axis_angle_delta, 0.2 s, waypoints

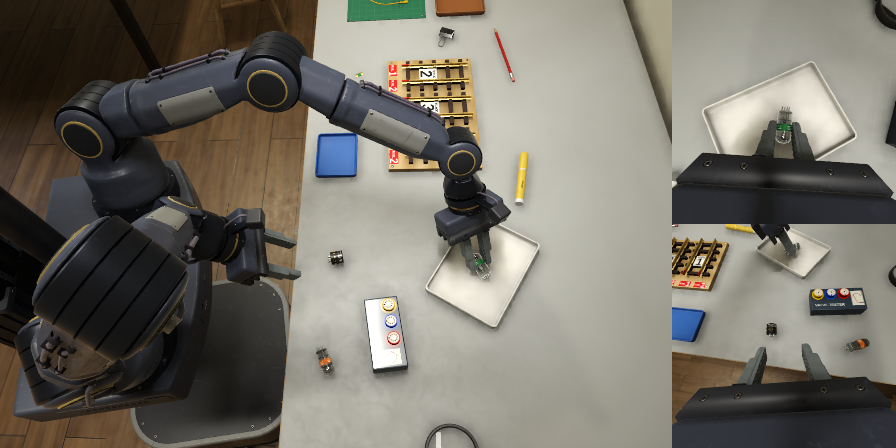R 346 -45 110, 62 3 -79, 4 -100 0, 50. L 678 -68 26, 15 -49 -86, -95 -30 0, 21. Camera 450 -417 885, -2 48 -88, 99 -13 -9

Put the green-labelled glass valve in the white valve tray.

right position: 0.0 0.0 -0.1; rotation: -0.34 0.44 0.83 0.2
left position: 0.0 0.0 -0.4; rotation: -0.10 -0.56 -0.82 0.1; gripper: 4.5
